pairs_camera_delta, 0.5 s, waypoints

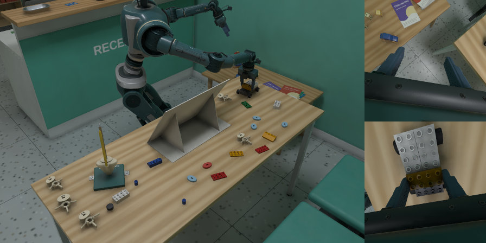R 397 -220 1894, 11 72 69, 77 38 -51, 62. L 312 -611 2127, 52 73 44, -15 58 -80, 78. Base. Camera 1006, 0 -80 -59

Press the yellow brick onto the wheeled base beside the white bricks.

R: position x=+0 y=+4 z=+3 grip=-10 | L: position x=+0 y=+0 z=+0 rotation rx=-0.1 ry=-0.1 rz=+0.1 | base forward=+0 left=+0 turn_left=+0.0
